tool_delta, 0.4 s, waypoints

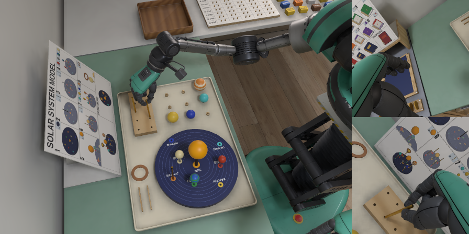R -113 781 570, 0 100 0, -85 0 -53, 0, tips 15 39 125, 16 56 126, 6 44 69, -9 41 61, -21 40 55. L 294 591 111, 0 100 0, 94 0 35, 96, tips 15 12 123, 21 -106 124, 4 -106 125, -12 -107 122, -28 -104 102. Base. Camera 911, -1 84 54, 100 2 0

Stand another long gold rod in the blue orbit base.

R585483395499500491500t501505498i501495498m500500500r500500501l500499500 L500500500
